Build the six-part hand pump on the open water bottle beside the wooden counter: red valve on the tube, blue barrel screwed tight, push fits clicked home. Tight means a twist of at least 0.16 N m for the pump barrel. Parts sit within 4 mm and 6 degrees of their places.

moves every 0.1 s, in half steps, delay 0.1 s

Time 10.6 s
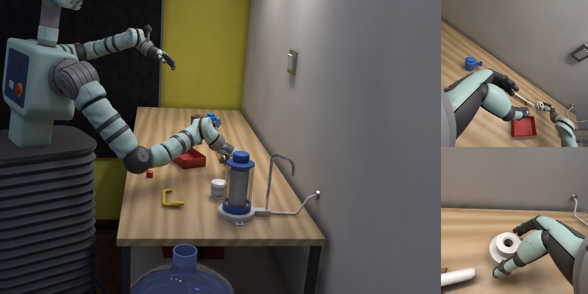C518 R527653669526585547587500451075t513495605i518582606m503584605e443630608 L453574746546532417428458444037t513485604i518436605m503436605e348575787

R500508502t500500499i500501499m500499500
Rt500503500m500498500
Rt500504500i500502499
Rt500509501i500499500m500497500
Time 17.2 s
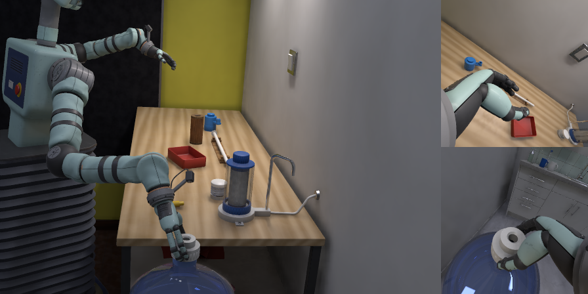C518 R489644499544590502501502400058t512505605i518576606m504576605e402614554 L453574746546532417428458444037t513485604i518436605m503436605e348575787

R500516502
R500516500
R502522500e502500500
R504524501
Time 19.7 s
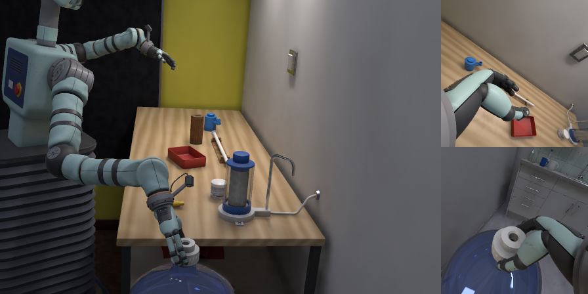C518 R488646499544590502501502400063t512504605i518580606m504579605e402615554 L453574746546532417428458444037t513485604i518436605m503436605e348575787

Rt501495499i500505500m500505500
R498498500t501488499i500509498m500511500
Rt501488499m500509500
Rt500493500i500503499m500504500
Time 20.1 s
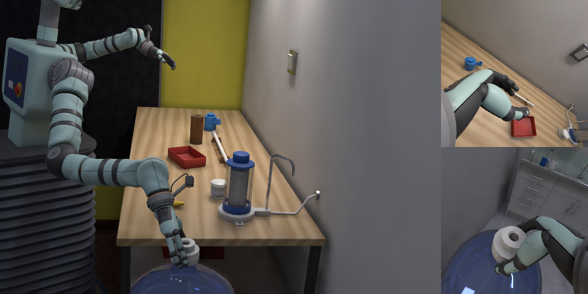C518 R489646499544590502501502400079t513496604i518587605m504587605e402615554 L453574746546532417428458444037t513485604i518436605m503436605e348575787

Rt500499500m500499500
Rt500501501m500497500
Rm500497501
Rm500498500
hold
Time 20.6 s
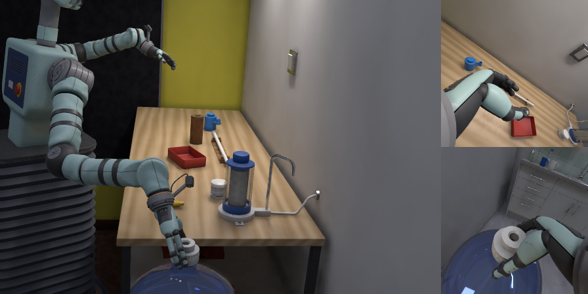C518 R489646499544590502501502400081t513492604i518589604m504587605e402615554 L453574746546532417428458444037t513485604i518436605m503436605e348575787

R498494502i499499500
R494484501i499497501
R491468502t500502500m500498500
R488442512500498500500t500503501i500496501m500499500
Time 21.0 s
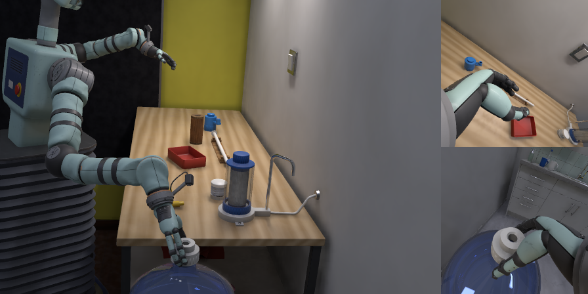C518 R488644499544590502501502400081t513493604i517588605m504586605e401615554 L453574746546532417428458444037t513485604i518436605m503436605e348575787

R485426528498494500500t500509502i500493502m500497501
R492444562494486499500t500505500i500496500m500495500
R505470593492482498500t500505499i500494499m500492500
R511484604492480500500t500505499i500492499m500495500e482518511
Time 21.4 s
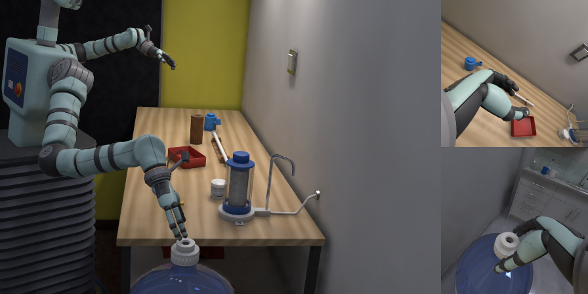C518 R486632509544590502508498400069t513500605i517581606m504581605e397614553 L453574746546532417428458444037t513485604i518436605m503436605e348575787

R510486606492478500500t500503499i500491499m500494500
R510486608492476500500t500504500i500495500m500495500
R510486608492478500500t500507500i500495500m500493500
R510488606492478500500t500505500i500494500
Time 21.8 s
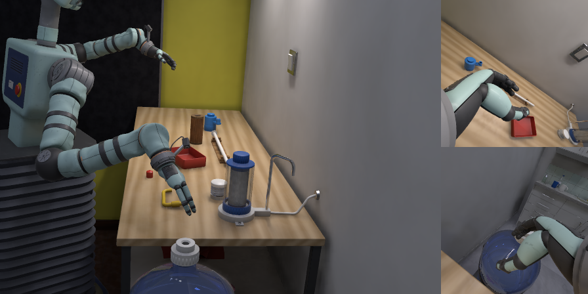C518 R489630532543590503524491403056t513505605i517572605m504574605e394618556 L453574746546532417428458444037t513485604i518436605m503436605e348575787

R510488606492478498500t500506500m500495500
R512490608494476499500i500495500m500495500e516512513
R512492608494476501500t500504500i500495500m500495500e522510512
R510494608492478500500t500504500m500495500e530514516
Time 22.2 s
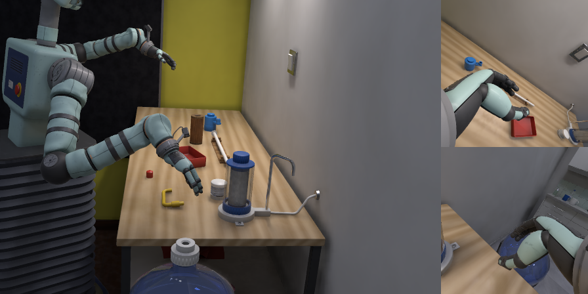C518 R492628556543590504540485409043t513511605i517565605m504567605e396622559 L453574746546532417428458444037t513485604i518436605m503436605e348575787

R510496608492478500500t500504500i500497500m500495500e535518519
R512496608492478500500t500504500e540518524
R512496608492478500500t500508499i500494499m500497499e542516526
R510498606492478500500t501519495i500487497m500494498e545516529
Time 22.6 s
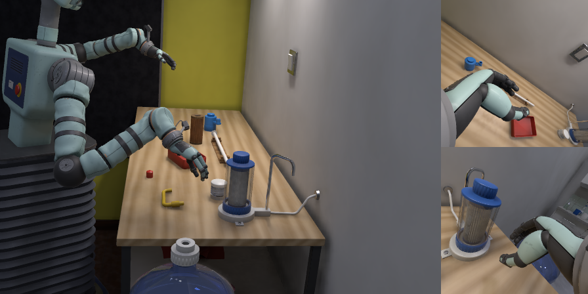C518 R495627580542591504554479418034t513516605i517562605m504562605e403626564 L453574746546532417428458444037t513485604i518436605m503436605e348575787

R508500605492476500500t500502500i500499500m500499500e547516533
R510500606492476500500t500495501i501505501m499502501e550516538
R510500606492478498500e553514543
R510500606494478499500i500504501e552514545
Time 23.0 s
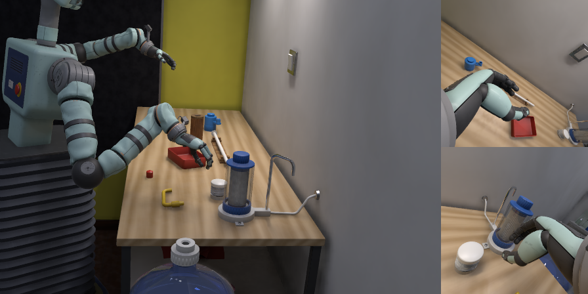C518 R497628604541591504567473431027t513520604i518559605m503561605e414629571 L453574746546532417428458444037t513485604i518436605m503436605e348575787

R511500604494478501500e552510549
R509502603492478500500e551508553
R508502605492478500500e549504554
R509502603492478500500e548502556
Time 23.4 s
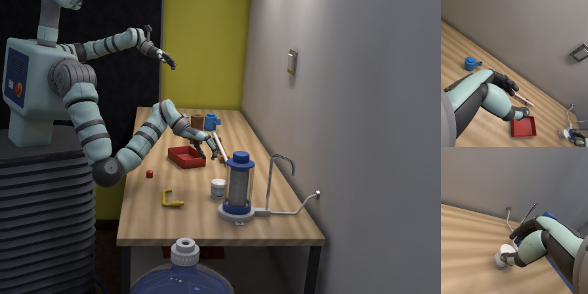C518 R500629627541591505577469444032t513518604i517562606m503562605e425632582 L453574746546532417428458444037t513485604i518436605m503436605e348575787

R511504604492478500500e548498556
R511506604492478500500e546496558
R511506604494478501500e544492557
R511508604494478501500e542488557
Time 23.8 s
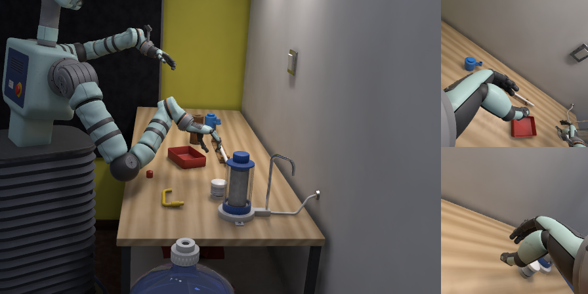C518 R503630651540592505585465460032t513518604i517562606m503562605e435632595 L453574746546532417428458444037t513485604i518436605m503436605e348575787

R511510604492478500500e540484559
R511510604492478498500e540482559
R509512603494478501500e538478558
R509516602494478501500
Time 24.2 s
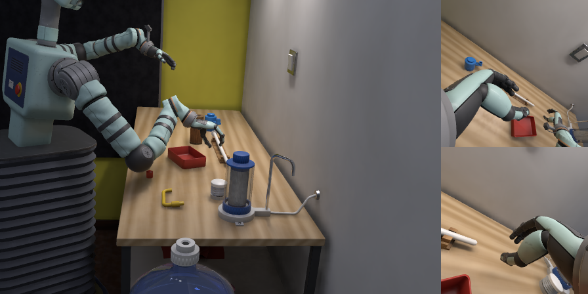C518 R505633674539592505590463477032t513518604i517562606m503562605e444629609 L453574746546532417428458444037t513485604i518436605m503436605e348575787

R511516602494476501500
R511516602492476500500
R511516602492478500500
R511518602494478501500e523462572
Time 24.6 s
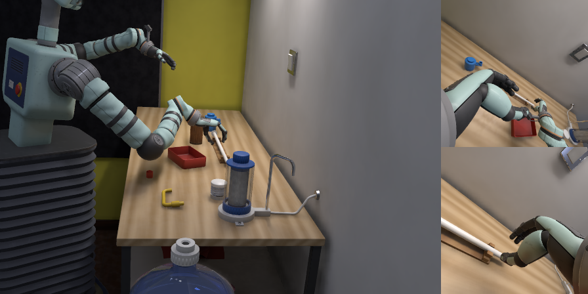C518 R508637698538592504592462495032t513518604i517562606m503562605e451623623 L453574746546532417428458444037t513485604i518436605m503436605e348575787

R509518600494478501500e519460571
R508514583496482501500e512466565
R506510564498486502500e504472552
R501504535500492500500e503482529
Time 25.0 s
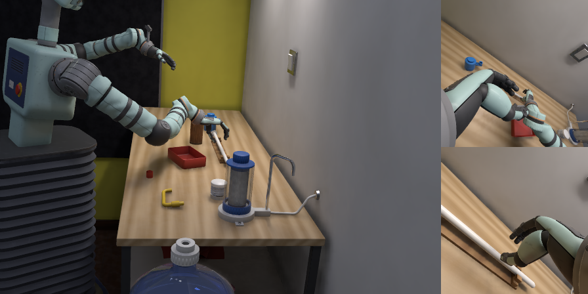C518 R510642718537593504592462510032t513518604i517562606m503562605e454616639 L453574746546532417428458444037t513485604i518436605m503436605e348575787

Re502494509
hold
hold
hold
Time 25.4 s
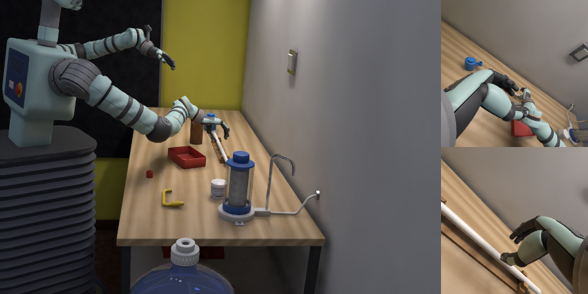C518 R510642721538593505592462512032t513518604i517562606m503562605e455614642 L453574746546532417428458444037t513485604i518436605m503436605e348575787

hold
R498498498
R499500496
hold
hold
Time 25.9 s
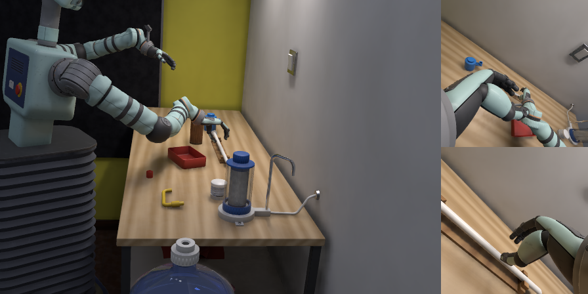C518 R510643721537593506592462512032t513518604i517562606m503562605e455614642 L453574746546532417428458444037t513485604i518436605m503436605e348575787

hold
R502510498
R506526499498498502500
R506534499
R504534499t500503500i500496500m500497500
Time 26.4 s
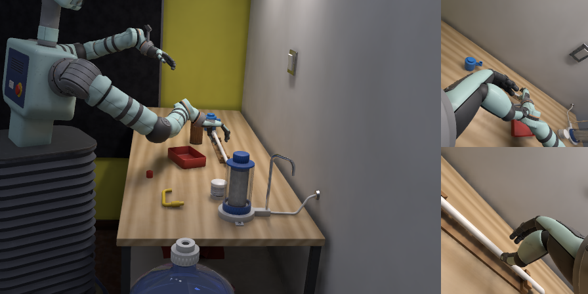C518 R511646721537593505592463513032t513518604i517562606m503562605e454614642 L453574746546532417428458444037t513485604i518436605m503436605e348575787

R504528499i500498500m500499500
R502520498t500510498i500494498m501497499
R500508498t500503500i500497500m500496500
R498500498t500505499i500495499m500497499
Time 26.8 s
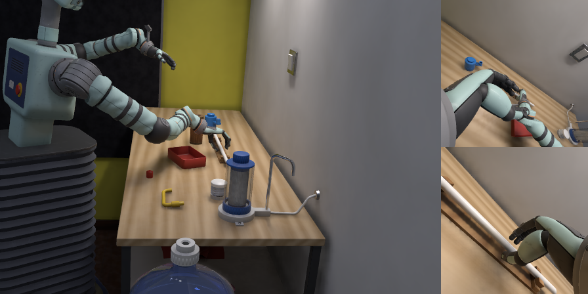C518 R513653721537593505592463513025t513522604i517558605m503560605e453615643 L453574746546532417428458444037t513485604i518436605m503436605e348575787

Rt500498501i500501501m500499501
Rt500501500i500499500m500499500
Rt500508498i500495499m500497499
Rt500503500i500496500m500496500
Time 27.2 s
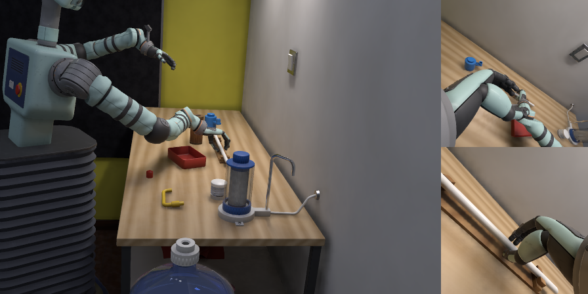C518 R513653721537593505592463513019t513524604i517556605m503557605e453615643 L453574746546532417428458444037t513485604i518436605m503436605e348575787

Ri500497501m500496501
Rt500495502i500503501m500496501
Rt500496501m500495500
Rm500494500
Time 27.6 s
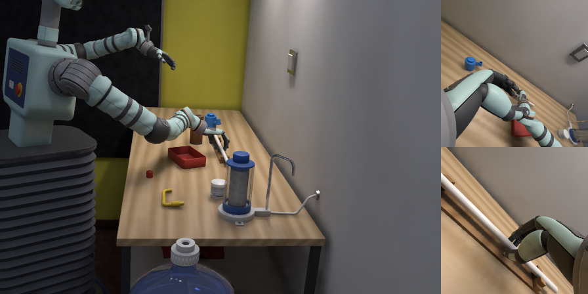C518 R513653721537593505592463513015t513525605i517554606m503552606e453615643 L453574746546532417428458444037t513485604i518436605m503436605e348575787

Rm500494500
Rt500506499i500495499m500499499
Rt501515496i500490497m500498498
Rt502522492i500486495m500495496
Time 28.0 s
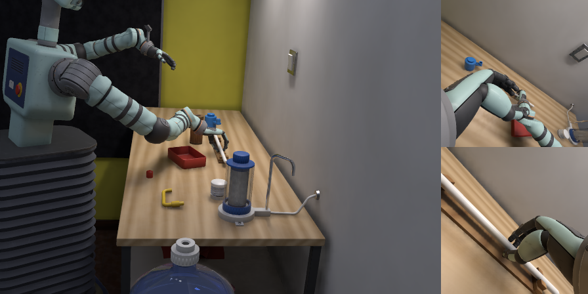C518 R513653721537593505592463513013t513525604i517553605m503548605e453615643 L453574746546532417428458444037t513485604i518436605m503436605e348575787

Ri500489496m501492496
Ri499489496m501491495
Rm501491496
hold
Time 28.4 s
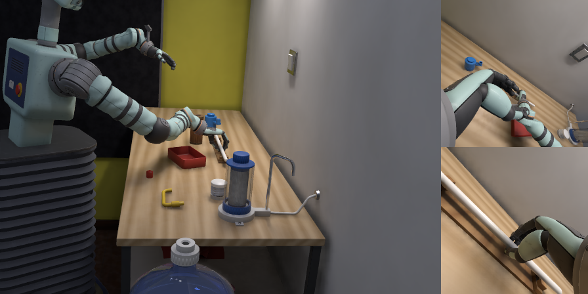C518 R513653721537593505592463513007t513530603i518549604m504548605e453615643 L453574746546532417428458444037t513485604i518436605m503436605e348575787

hold
R498484498
R498468500
R498444500
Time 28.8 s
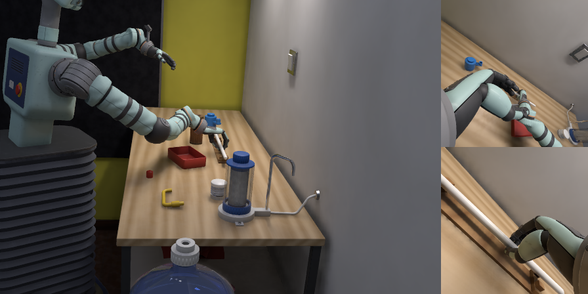C518 R513651721537593505592463513006t513529603i517549604m504548605e454615643 L453574746546532417428458444037t513485604i518436605m503436605e348575787

R496422499502500500500e515480499
R484412499509496506500t501511496m500499500e516480489
R472410499516492511500e514488482
R462420499519488516500t499495504i501502503m499501503
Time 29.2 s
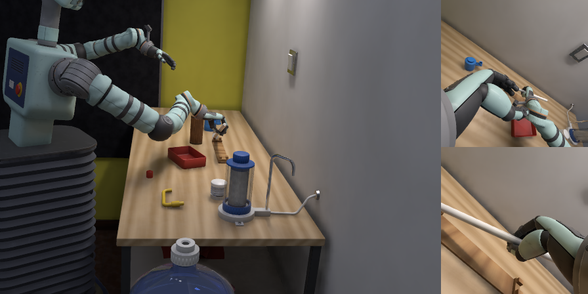C518 R510635721534594510593465514000t513538601i517545603m504542602e456612641 L453574746546532417428458444037t513485604i518436605m503436605e348575787

R458430498523486517500t500491504m499500503
R455436500525484519500i501499502m500499502
R453438499525484519500t500495501i500495500
R453438499525486519500t501509498i499494498m500498499e505500487
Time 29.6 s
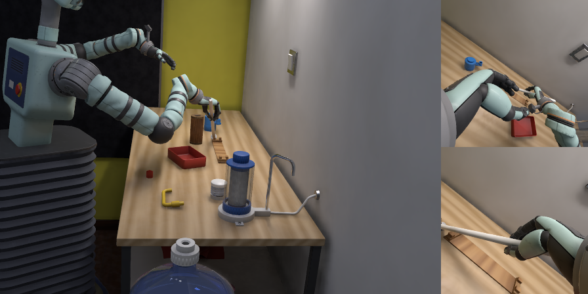C518 R500620722519594530595475519002t513530605i518546606m504542606e457613636 L453574746546532417428458444037t513485604i518436605m503436605e348575787

R455438500525486519500t501518494i499490495m500495497
R455436500527484519500t502524490i499488493m500494496
R453438501527484519500t502518492
R453438501525484519500i498488494
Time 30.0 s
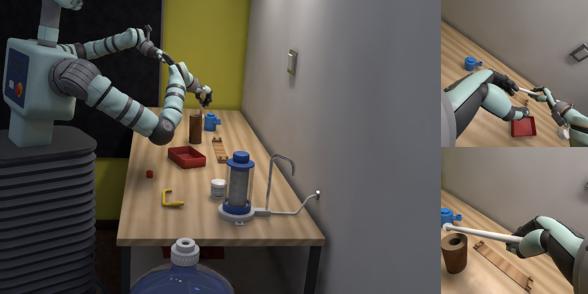C518 R490606723501587549595484526000t512538603i518543604m503540604e458613633 L453574746546532417428458444037t513485604i518436605m503436605e348575787

R455438501524484521500t503516493i498489495m501496498
R455438500524486521500
R455440500525486519500
R455440501527484519500i499487494
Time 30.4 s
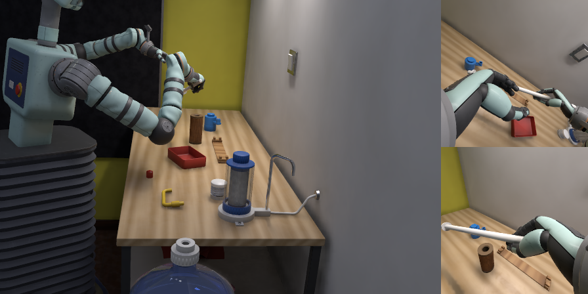C518 R479592724482575564594493534000t513539603i518544605m504540604e458613634 L453574746546532417428458444037t513485604i518436605m503436605e348575787

R455438501527484519500m500495497
R455438501525486519500
R455442501525486517500t502513493
R461450501521486516500m501496498
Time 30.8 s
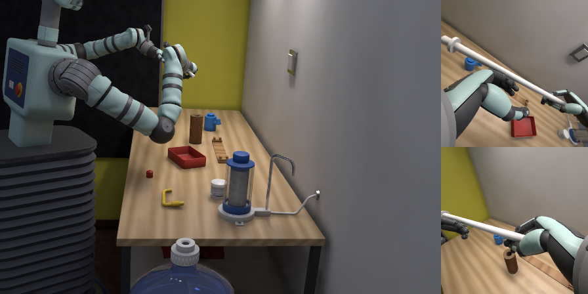C518 R469579725465558574590498544000t513545600i521538603m503538603e458612635 L453574746546532417428458444037t513485604i518436605m504436605e348575787

R471462501516490513500t502508496i496495498
R484478499511494506500t501501500i497499500m500499501
Rt500496502i497501501m500501501
hold
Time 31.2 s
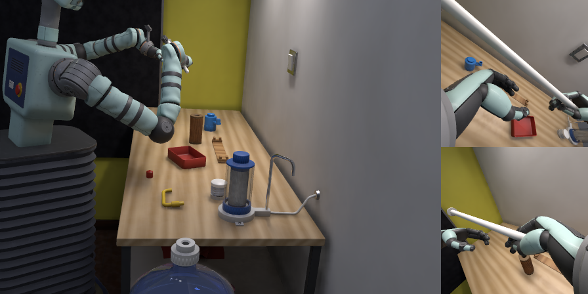C518 R464572725456547577587500550000t512547600i518539604m504536603e458613636 L453574746546532417428458444037t513485604i518436605m504436605e348575787

Rt501498501i499498499m500501501
R502498498
R519498498498502500500
R542502496496502499500t501498501
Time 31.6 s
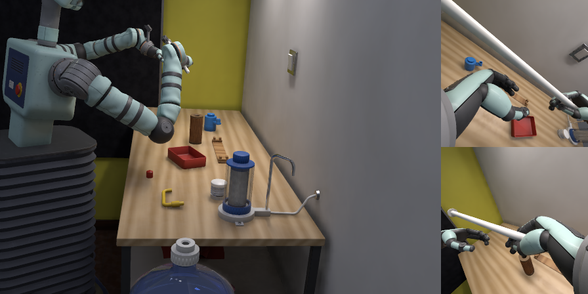C518 R465572725456547577587500550000t512546600i518540604m504536602e457613636 L453574746546532417428458444037t513485604i518436605m504436605e348575787

R562504494496504499500
R576504494494504499500
R581508493494504499500i499497499e507484503
R579514493494506499500t502500500
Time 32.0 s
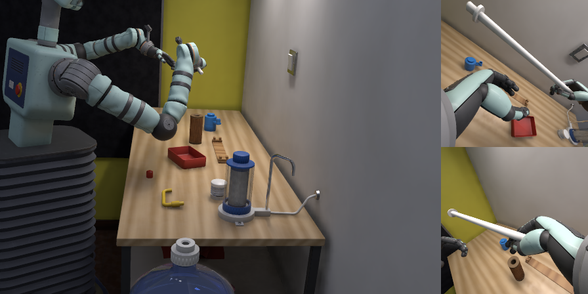C518 R480574724458550575588502548000t512546600i518540604m504536602e460610635 L453574746546532417428458444037t513485604i518436605m504436605e348575787

R573524492493506497500t502502500i499495498m500501501
R567538489493506497500t502504498i499494497m500500501
R555552488492508498500t502506497i499493496m500499500
R543562488492508498500t503507496i498491496
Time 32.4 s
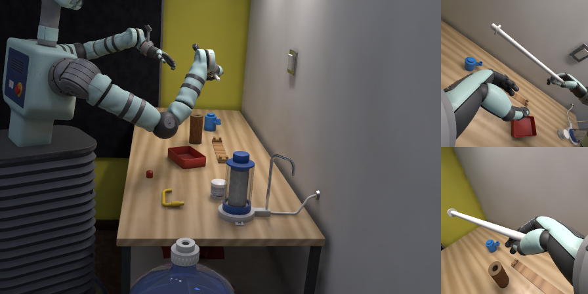C518 R496582722461555574590503544000t512546600i518539604m504536602e461608634 L453574746546532417428458444037t513485604i518436605m504436605e348575787

R531570486491508496500t503508495i498492496m500498499
R523576486491506496500
R517576487492506498500t505509496e479532494
R515576487492506498500m500502502e478532496
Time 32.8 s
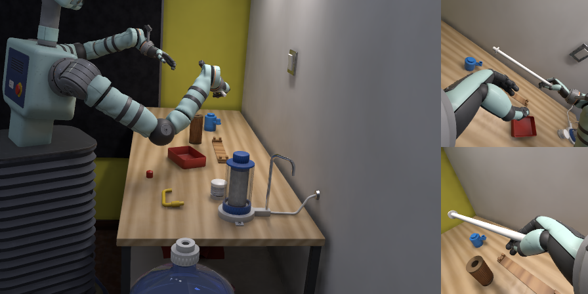C518 R503599720466561572592505540000t510546600i516536602m504532600e458613631 L453574746546532417428458444037t513485604i518436605m504436605e348575787

R517578487492506498500
R516578489492506498500
R517576487490506498500
R515576487491506496500
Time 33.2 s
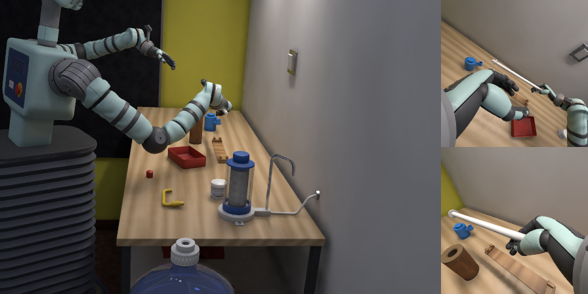C518 R508619717470566569594507534000t510546600i516536602m504532600e453621629 L453574746546532417428458444037t513485604i518436605m504436605e348575787

R512574488493506497500
R512572490494506499500
R510564492496504499500
R505558495
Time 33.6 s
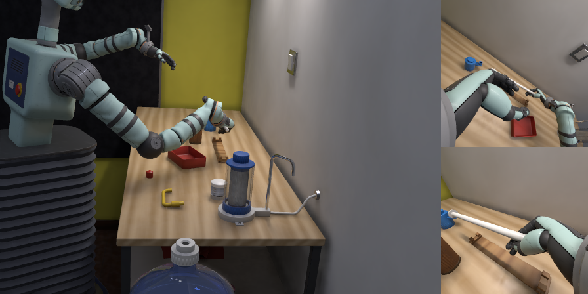C518 R511634715473569567595507531000t510546600i516536602m504532600e450624628 L453574746546532417428458444037t513485604i518436605m504436605e348575787

R500552498
R496546497
R496538497
R498528498498500500500
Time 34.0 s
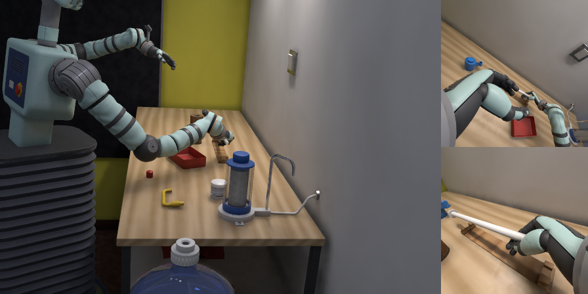C518 R511646714473570567595507531000t510546600i516536602m504532600e447627628 L453574746546532417428458444037t513485604i518436605m504436605e348575787

R498514500
hold
hold
hold
hold
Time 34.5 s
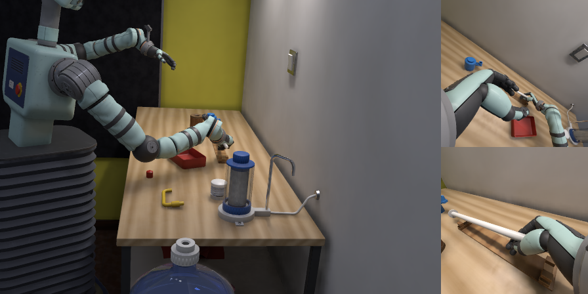C518 R511650714474570566595507531000t510546600i516536602m504532600e447627628 L453574746546532417428458444037t513485604i518436605m504436605e348575787

hold
R498494500
hold
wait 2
R498504500
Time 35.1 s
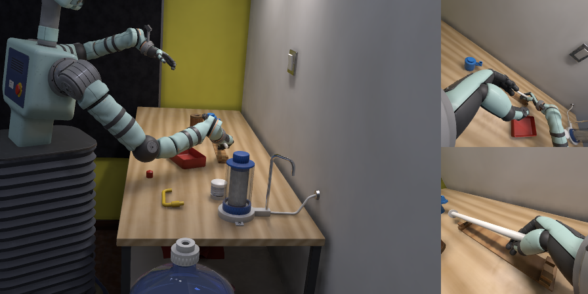C518 R511649715474570566595507531000t510546600i516536602m504532600e447627628 L453574746546532417428458444037t513485604i518436605m504436605e348575787

R498512500
R500516500496502497500
R500516502491502494500
R500508502483504491500
